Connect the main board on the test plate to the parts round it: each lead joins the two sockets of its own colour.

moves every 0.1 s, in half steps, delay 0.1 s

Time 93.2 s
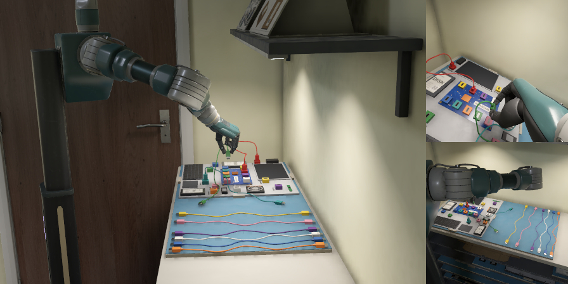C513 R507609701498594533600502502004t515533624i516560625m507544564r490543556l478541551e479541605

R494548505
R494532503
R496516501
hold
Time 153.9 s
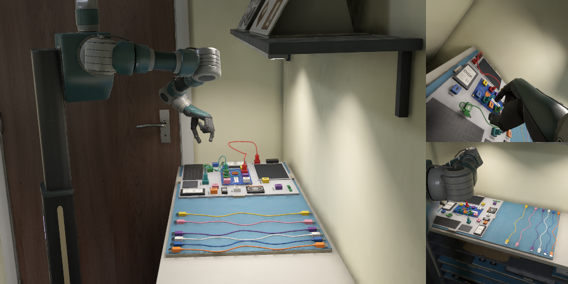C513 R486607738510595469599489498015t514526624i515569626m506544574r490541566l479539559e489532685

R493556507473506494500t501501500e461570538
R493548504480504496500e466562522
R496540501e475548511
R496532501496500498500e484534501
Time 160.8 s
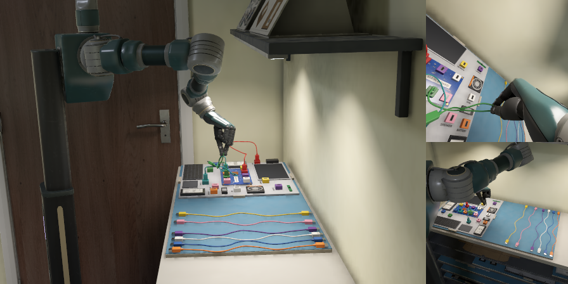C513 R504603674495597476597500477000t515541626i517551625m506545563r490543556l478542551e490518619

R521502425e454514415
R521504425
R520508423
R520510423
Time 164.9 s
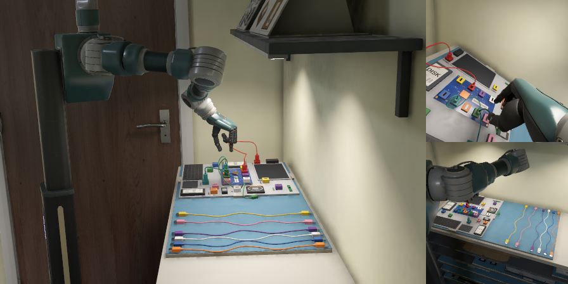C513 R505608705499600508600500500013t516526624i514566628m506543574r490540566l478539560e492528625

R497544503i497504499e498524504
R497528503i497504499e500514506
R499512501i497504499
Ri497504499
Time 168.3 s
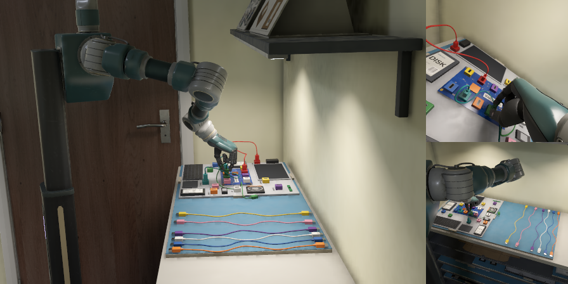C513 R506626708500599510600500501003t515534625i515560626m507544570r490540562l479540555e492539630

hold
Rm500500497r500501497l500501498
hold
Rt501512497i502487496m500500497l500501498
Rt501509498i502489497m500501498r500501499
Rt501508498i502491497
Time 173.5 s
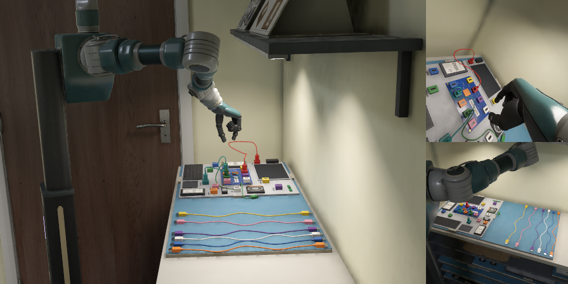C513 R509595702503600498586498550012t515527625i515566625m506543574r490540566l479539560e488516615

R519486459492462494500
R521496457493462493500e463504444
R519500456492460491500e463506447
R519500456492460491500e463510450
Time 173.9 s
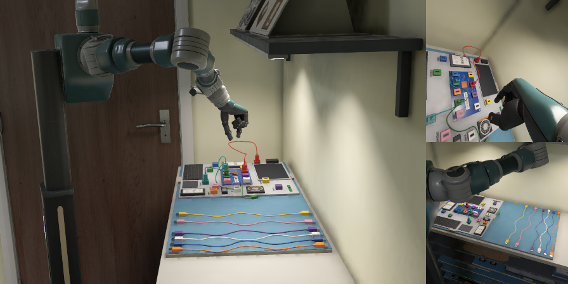C513 R513592694508600495572498570012t515527625i515566625m506543574r490540566l479539560e481513603

R521500457495462491500e464510457
R521504457495462491500e463516455
R518506457495462491500e465514461
R517510456495460491500e469514469
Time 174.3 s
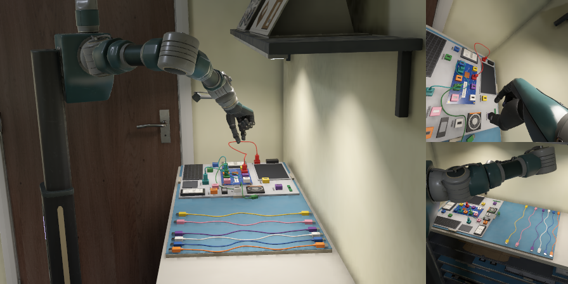C513 R519593684517598494547497588012t515527625i515566625m506543574r490540566l479539560e474516594

R517516456496460490500
R516522458496460490500
R516526461498460489500
R515532465501460489500
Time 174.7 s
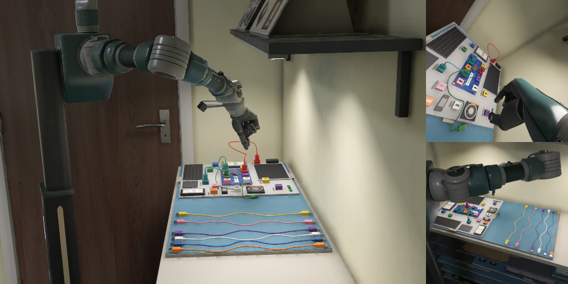C513 R523596675525597498520497598012t515527625i515566625m506543574r490540566l479539560e468517589

R513538467501462489500
R510544469501462489500
R507550472501460489500
R504556478502460490500
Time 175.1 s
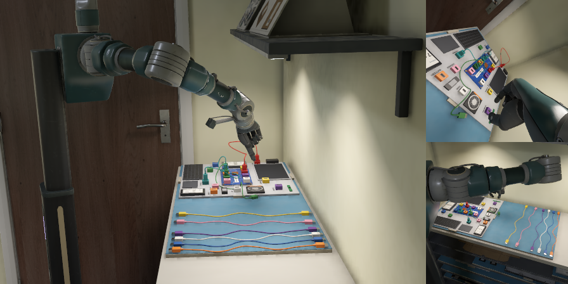C513 R527605668533594506493496600012t515527625i515566625m506543574r490540566l479539560e467521587

R504558483502460490500
R502560487502462490500
R501560489503466492500
R500560492503476495500
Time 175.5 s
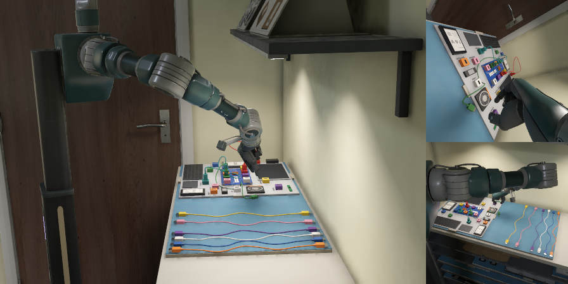C513 R529618664536592517466496594012t515527625i515566625m506543574r490540566l479539560e469529590

R499556496502486496500
R497546500
R497532500
R497516500
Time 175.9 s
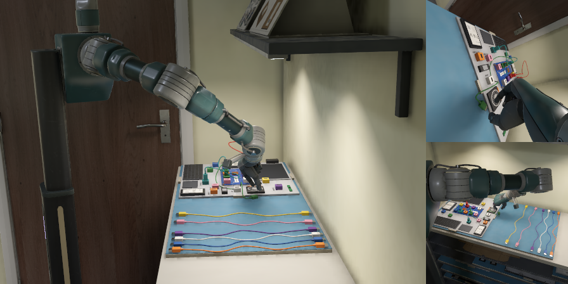C513 R529629663536591522458495591012t515527625i515566625m506543574r490540566l479539560e471536594

hold
hold
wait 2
R493508495499504499500
R489516491497506497500
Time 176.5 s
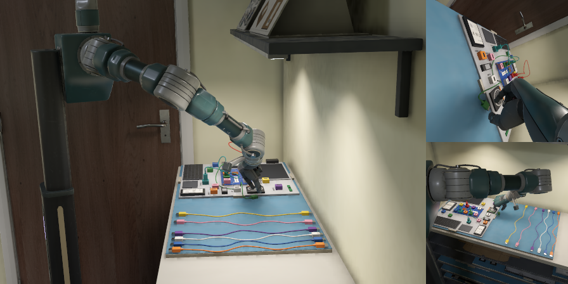C513 R529630663536591521458495591012t515527625i515566625m506543574r490540566l479539560e472538594

R490518492497504497500
R495514497
R500508500e497514503
R499504499e494514500
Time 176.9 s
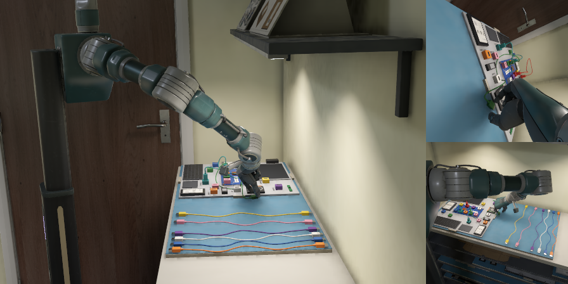C513 R528633661538590519460497592012t515527625i515566625m506543574r490540566l479539560e471539594

R500502494
R502500490
R503498489
R503498489
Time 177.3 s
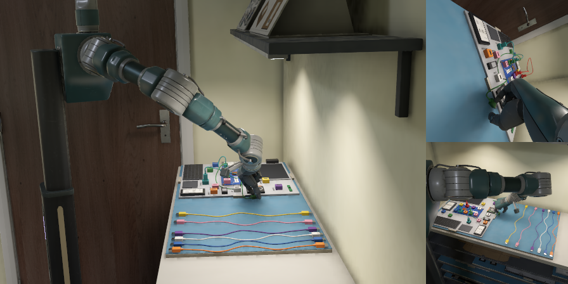C513 R529634660538590519460497592013t515527625i515567625m506543574r490540566l479539560e470540594

R502492493
R499484499
R497472505
R499468511
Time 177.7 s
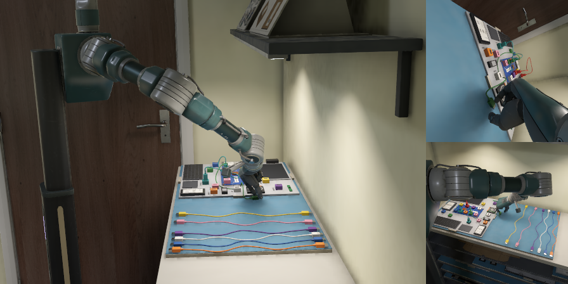C513 R530633658538590519460497592013t515527625i515566625m506543574r490540566l479539560e469540593

R502476514
R502490517
R501496513
R500498506
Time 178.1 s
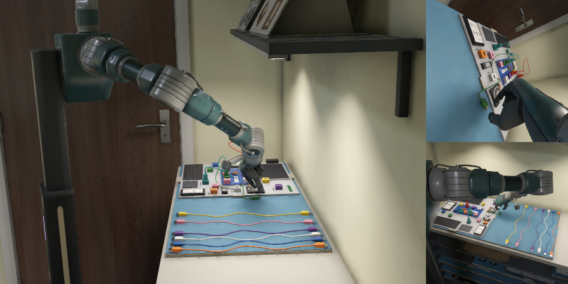C513 R530629661538590519460497592013t515527625i515566625m506543574r490540566l479539560e470538593

hold
hold
R490504501497506500500
R484510501497512500500
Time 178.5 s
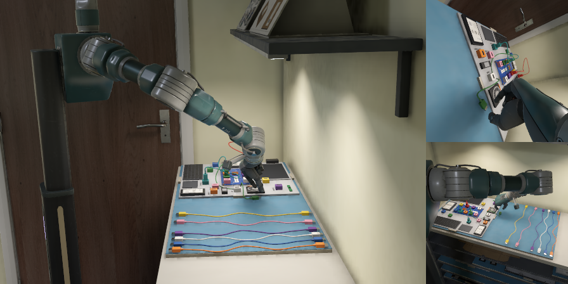C513 R530629661538591519461497592013t515527625i515566625m506543574r490540566l479539560e470538593

R480518502499518499500
R480522502499522499500
R484522501499518499500
R489520499
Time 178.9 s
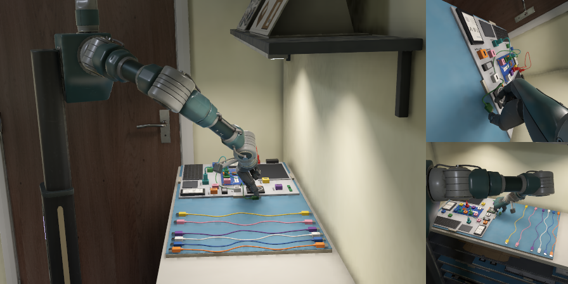C513 R527633661540591512473499596013t515527625i515566625m506543574r490540566l479539560e468538591

R493516501500502500500
R497510503
R497504503
hold
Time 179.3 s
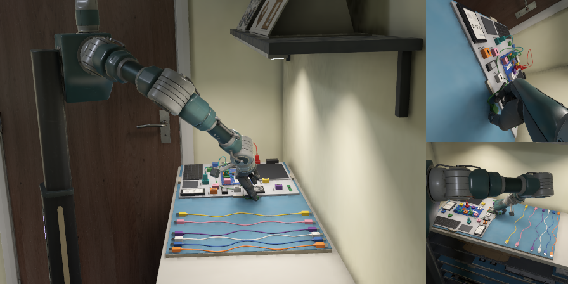C513 R526636661540591511475499597013t515527625i515566625m506543574r490540566l479539560e468540592

hold
Rt501506499i500497500
hold
Ri500496501
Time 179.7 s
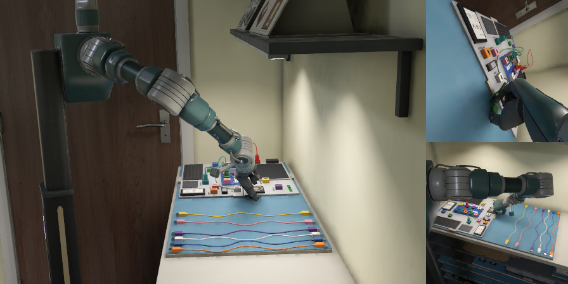C513 R526636661541591511475499597010t515529624i515565625m506543574r490540566l479539560e468540592

Rt500504500i500496500
Ri500494500
Rt500502500i501493499
Rt500499500i501497499
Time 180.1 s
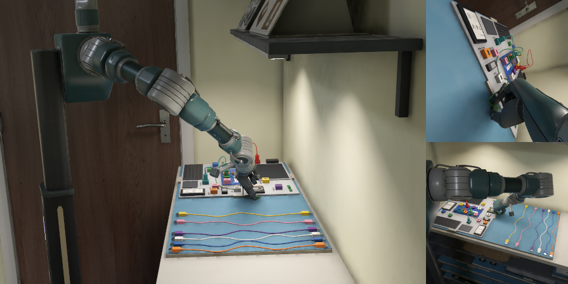C513 R526636661540591512475499597004t515533624i515563626m506543574r490540566l479539560e468540592

Rt500504499i501494498m500500499l500500499
Rt500509497i501491497m500500497r500500497l500500497
Rt501512496i502488496l501500497
Rt501509497i501491497m500500497r500500497
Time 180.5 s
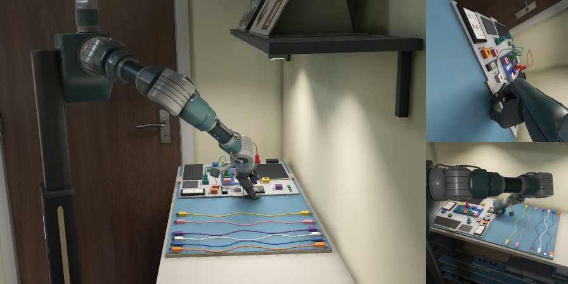C513 R526636661541591512475499597003t515534624i515561625m506543573r490540564l478539558e468540592

Rt501504499i501494498m500500497r500500497l501501498
Rt501503500i501495499m500500497l500500498
Rm500500497r500500497l500500498
Rt500504499m500500497r500501498l500501498
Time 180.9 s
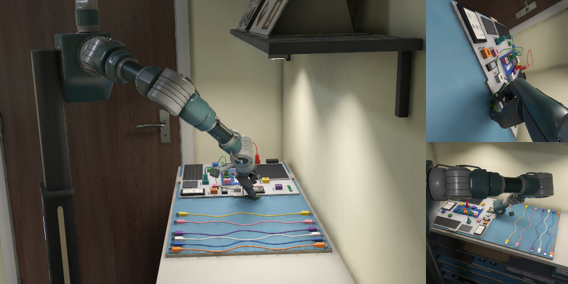C513 R526636661541591512475499597004t515533624i516561625m506543569r490540561l479540555e468540592

Rt500506498
Rt501507498i501493498m500501498r500501499
R496488501t501511496i501489496m500501498r500501498l500501499
R497466503499502501500t501514495i502485494m500501498l500501498
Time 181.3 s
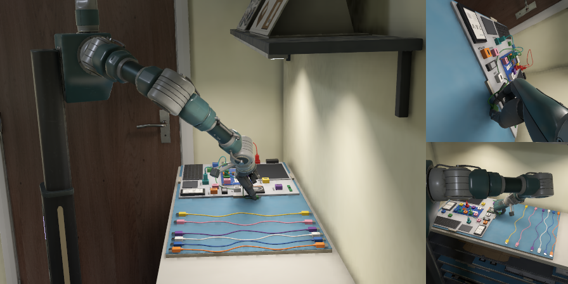C513 R526636661541591511475499597004t515534624i516561626m506544566r490541559l479541554e468540592

R500440503498510504500t501513496i502487496m500500497r500501498e501458489
R500422506497522511500t501507498i501493498m500500498r500501498l500500498
R500414508496530517500i501494498
R499416511496534520500
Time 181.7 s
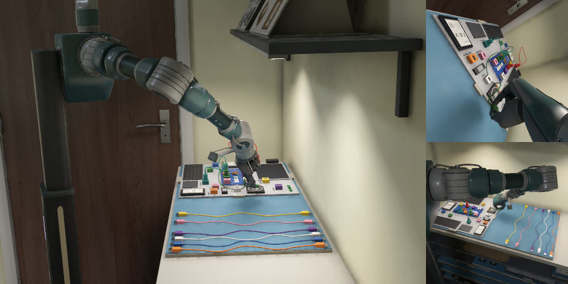C513 R526623661536593506485499599003t516534624i516560625m506545563r490542557l478542551e468532589

R498422510497534521500
R498428513499534520500
R496432514502536520500
R495434518502536520500
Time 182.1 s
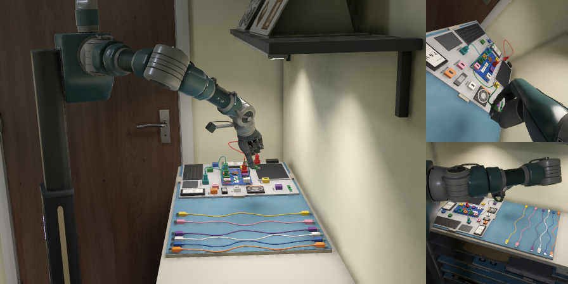C513 R526608663523597498509500600004t516534624i516561625m506545563r490542556l478542551e466523587

R492438521502536520500
R489442526505534520500
R484452533506534519500
R481466541508534517500e509482510
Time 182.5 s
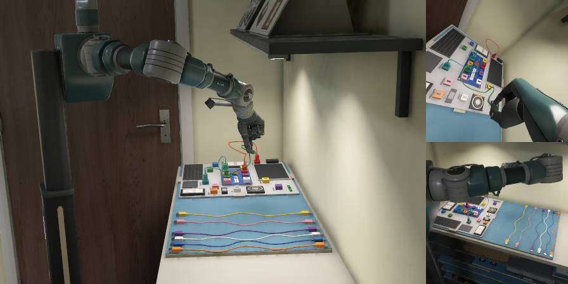C513 R524596667508600497533500594004t516534624i516561625m506545563r490542556l478542551e465520586

R479480548508536517500e519480518
R477492553509536519500e520488517
R474498552510534518500
R473500551512534516500
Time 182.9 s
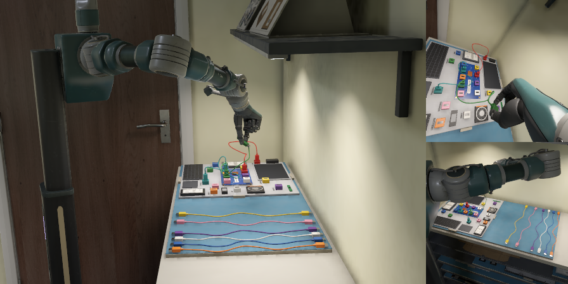C513 R520592677495600502555501583004t516534624i516561625m506545563r490542556l478542551e469517589

R473500551513534515500
R473498551513534515500
R473500551515534514500
R473500551516536512500
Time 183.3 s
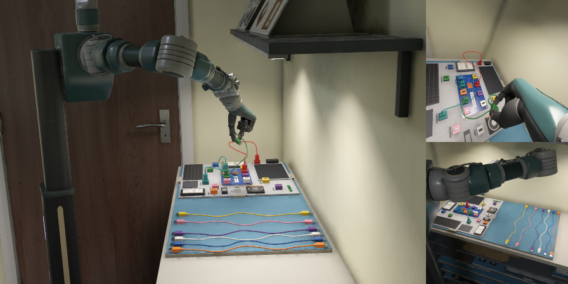C513 R514592688486598514573501568004t516534624i516561625m506545563r490542556l478542551e472517593

R470500551516536512500
R469500552518534511500e517512519
R470500554516534509500
R469500555518534508500
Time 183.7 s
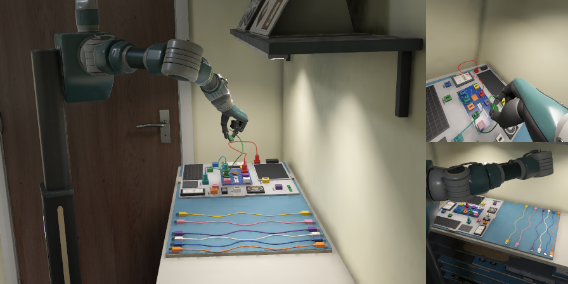C513 R509593699483594529588501548004t516534624i516561625m506545563r490542556l478542551e476520596

R467500556518536508500t500506499i501492498l501500501
R466502558519534507500
R466502560519534507500
R464502562521534505500
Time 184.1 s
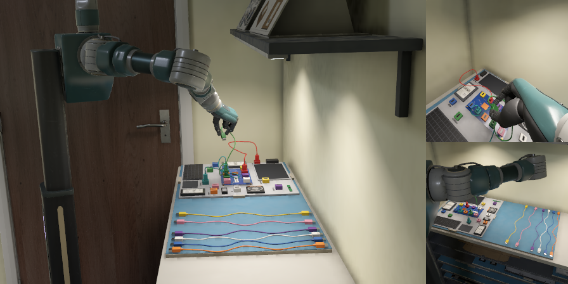C513 R503593711487588545597502525004t515533624i516560625m506545563r490542556l479542551e481527603

R460500566521534503500e526550562
R456502571520534501500e530552575
R456520574517526501500e525560585
R461552570508514500500e514568581
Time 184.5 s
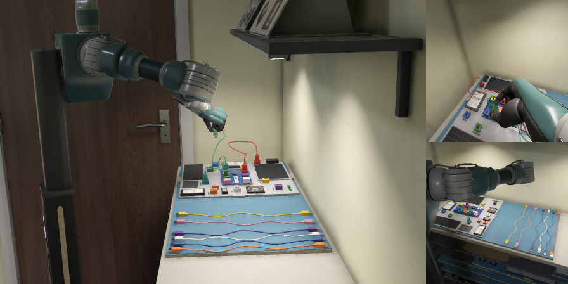C513 R496593726497581559600502502004t515533624i516560625m506545563r490542556l479542552e487537615

R470576554e502564565
R480588534e493556544
R488586516t500509497i501491497e487548525
R491574508t501510497i502489497e487540512
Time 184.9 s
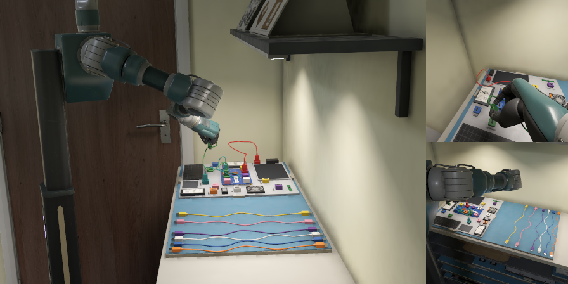C513 R491609736499580560600502498004t515533624i516560625m506545563r490542556l479542552e488550630

R494556503t501512496i502487496r499501500l500500499e488528508
R497540503t500507498i501492498e493520504
R499524501e496510501
hold
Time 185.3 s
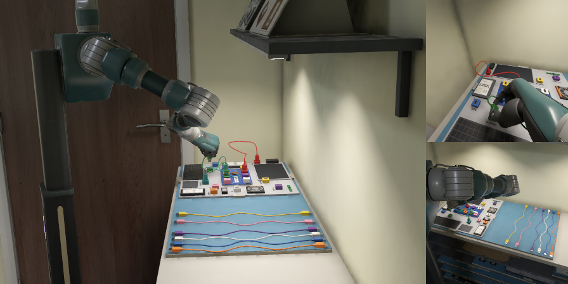C513 R490620736499580561600502498003t515534624i515560626m506545563r490543556l478542551e486557632

Rl500500501
hold
hold
R497502508
R496506514501500499500
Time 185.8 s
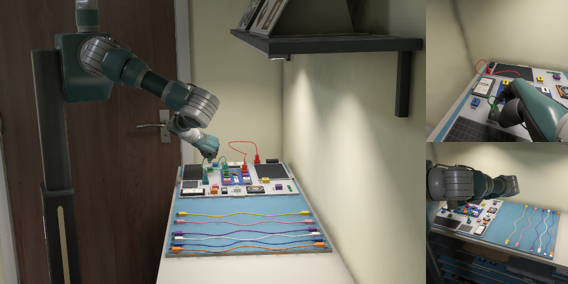C513 R490621736499580561600502498004t515534624i515561626m506545563r489543557l478542552e485558632

R496510520503502497500
R496512520503502497500
R496516514503500497500
R497516508503500497500
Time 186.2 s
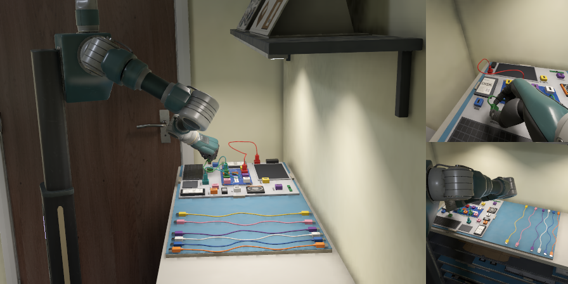C513 R490623740501579562600501497004t515534624i515561626m506545563r489543557l478542552e485560635

R498514504
R497510503
R497508503
R499504501
